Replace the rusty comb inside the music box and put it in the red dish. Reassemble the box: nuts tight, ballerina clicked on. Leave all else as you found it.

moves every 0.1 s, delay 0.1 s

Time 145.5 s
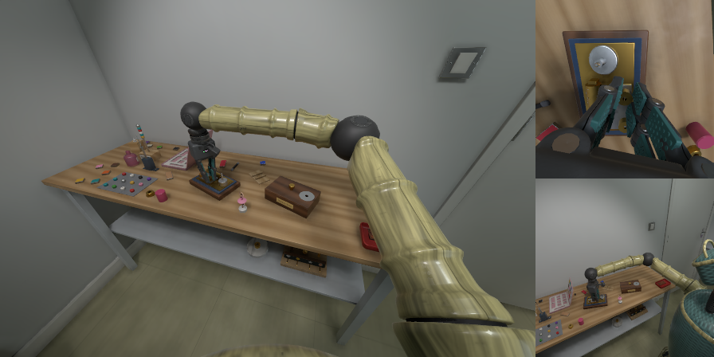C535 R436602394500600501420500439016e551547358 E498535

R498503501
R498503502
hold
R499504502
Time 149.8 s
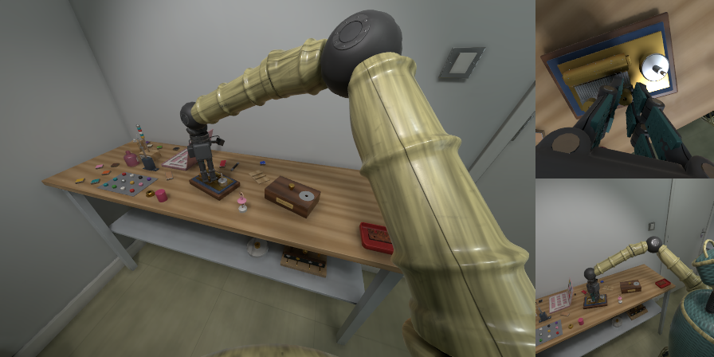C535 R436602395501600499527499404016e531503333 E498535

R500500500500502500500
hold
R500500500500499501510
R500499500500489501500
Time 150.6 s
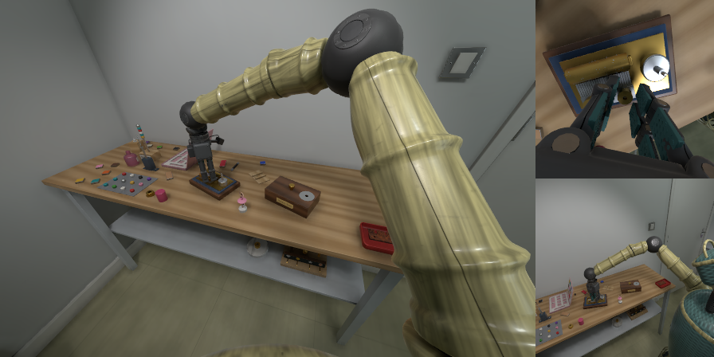C535 R436602395501600500547500412027e533504335 E498535

R500500500499445500500
R500500499500445500500e513518513
R500500500500445501500
R500500500499445500500
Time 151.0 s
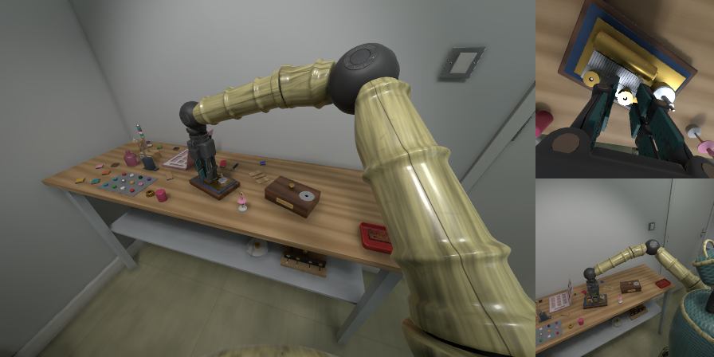C535 R436602395501600499594499465027e540513342 E498535

R500500500499445500500
R500501500499445500500
R500500499499445500500
R500500500499446501500
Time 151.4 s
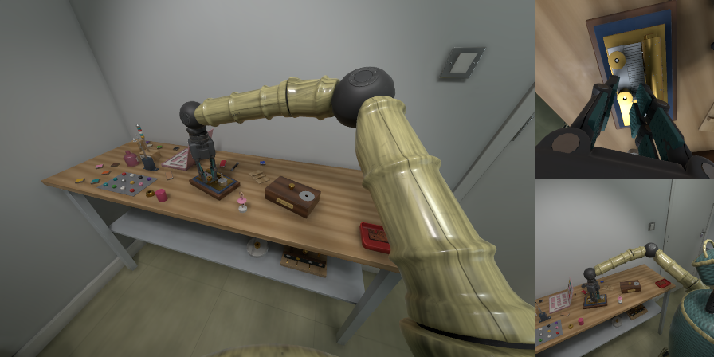C535 R436602395501600499584499555027e544523348 E498535

R500500500500447501500
R500501500500448500500
R499500499500448500500
R500500500499448500500
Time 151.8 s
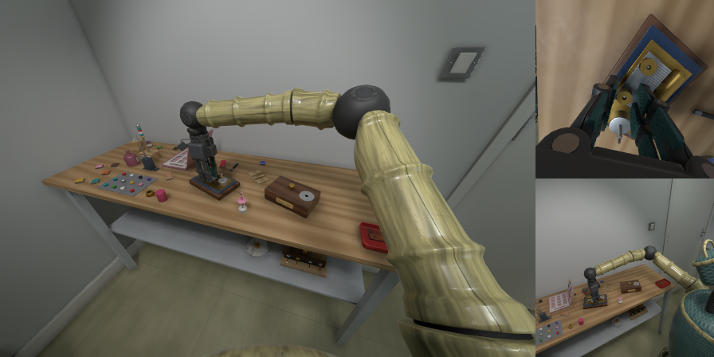C535 R436602395501600500519500598027e547531352 E498535

R501500500499447500500
R500500500499447500500
R499500499500448500500
R500500500500448500500
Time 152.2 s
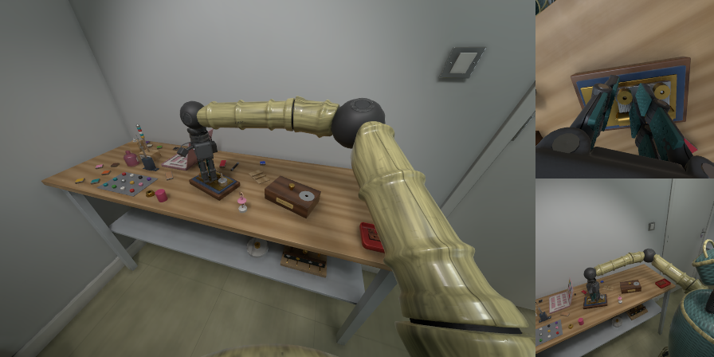C535 R436602395501600499443501582027e549538354 E498535

R500501500499448500500
R500500500499447500500
R499500500500447500500
R500500499500447500500
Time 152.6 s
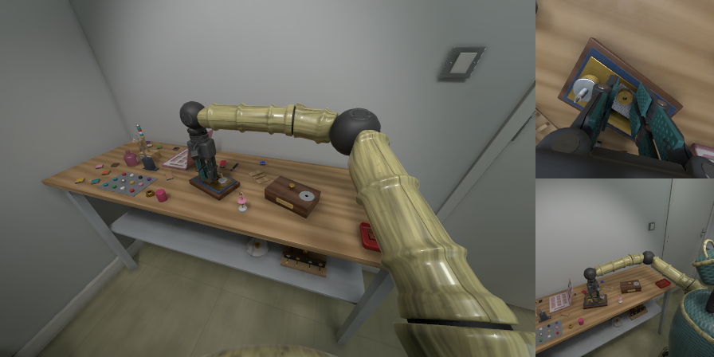C535 R436602395501600499402501518027e550543356 E498535

R500500499499448500500
R500500500499458500485
R500500500500488500500
R499500500500518500500
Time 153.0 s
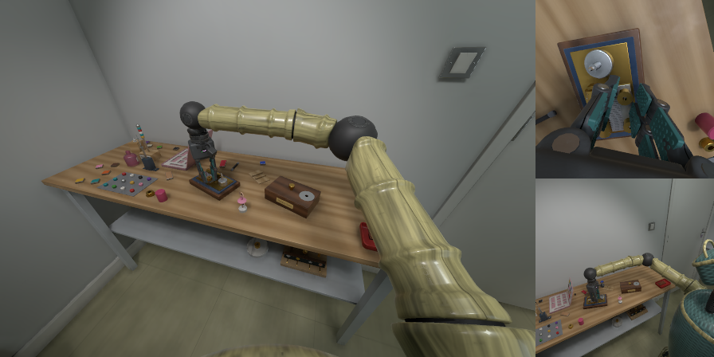C535 R436602395501600499415501447025e550548358 E498535

R500499500501539500500
R500499500501549500500
R500499500500552500494
R500499500500552500500
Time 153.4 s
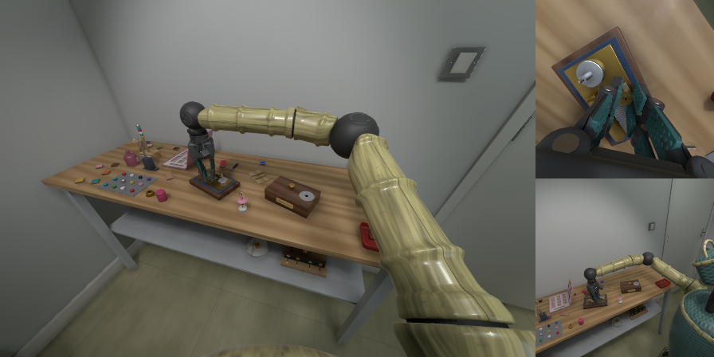C535 R436602395501600500400501492017e550545357 E498535

R500499500501553499500
R499499500501553499500
R499499500501552499500
R500499500501552500500
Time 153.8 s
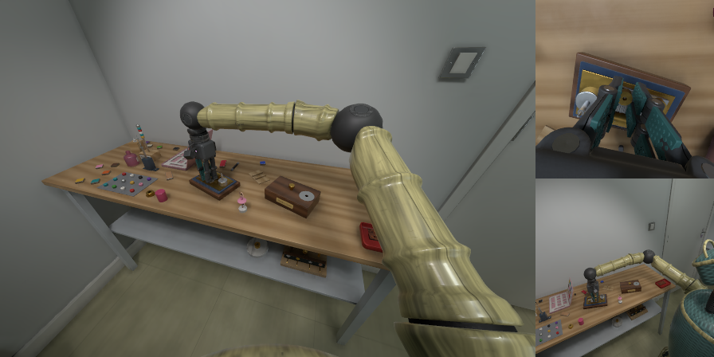C535 R436602395501600499424501565017e549539355 E498535

R500499500501553500500
R500499500501553500500
R500499500501553500500
R499499500501552499500
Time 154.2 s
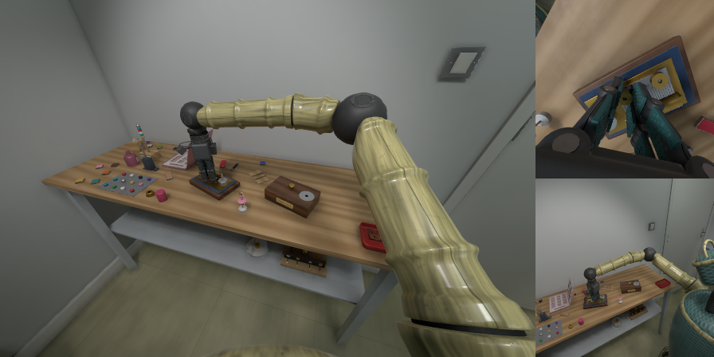C535 R436602395501600499493501600017e548533353 E498535

R499499500501552499500
R499499500501552500500
R500499500501553500500
R500499500501554499500
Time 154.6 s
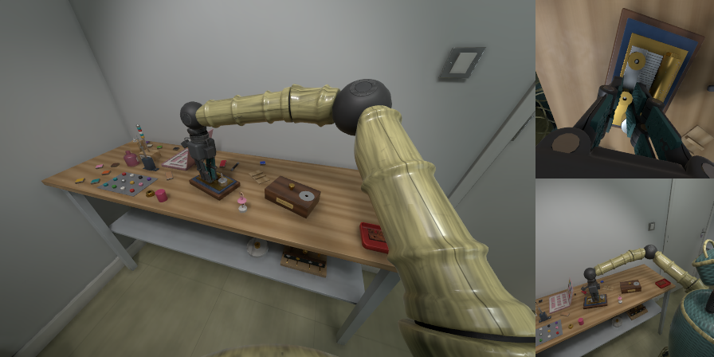C535 R436602395501600499566500575017e546526350 E498535

R499499500501555499500
R499499500501555499500
R499499500501555500500e487476485
R499499500501555500500
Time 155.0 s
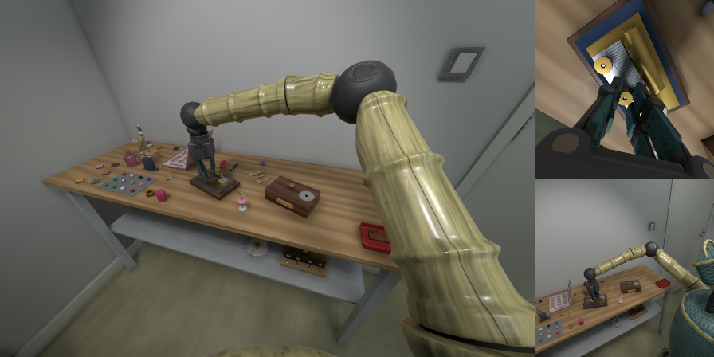C535 R436602395501600499600499502017e542518345 E498535

R499499500501555499500
R499499500501555499500
R499499500501555499500
R499499500501555499500
